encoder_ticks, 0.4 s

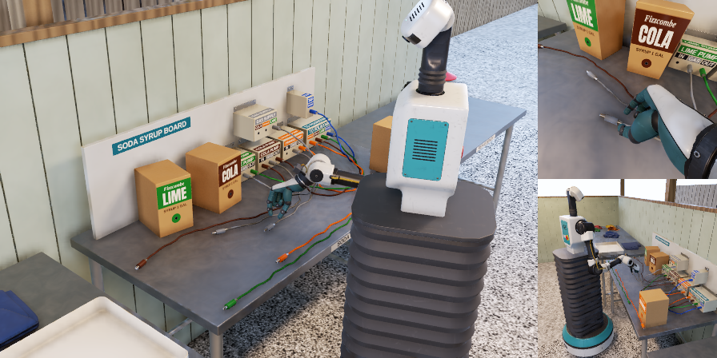R joints -7 17 106 23 -55 34, 442 -265 47, 15 45 -88, 93 -35 -3, 11, tips 15 29 124, 15 65 125, 6 44 75, -10 40 66, -21 39 60. Torso joints 432. Base. Camera -4 1452 1053, 24 -87 -44, -96 -27 1
1970,2243,3254,2312,1425,2432,11,15,29,124,15,65,125,6,44,75,-10,40,66,-21,39,60,432,0,0,2048

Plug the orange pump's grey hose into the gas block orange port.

1990,2175,3196,2263,1455,2405,11,15,28,124,15,65,125,6,43,74,-10,40,66,-21,39,60,433,0,0,2048
